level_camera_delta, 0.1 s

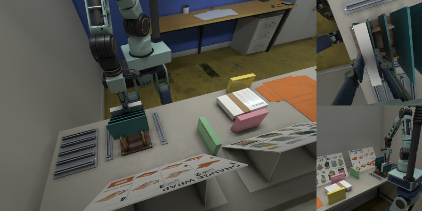R -189 468 444, 0 100 0, 26 0 -96, 24. Base. Camera 638, -6 73 68, 100 8 0

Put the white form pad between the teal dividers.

R500502500500500500492 B500500500
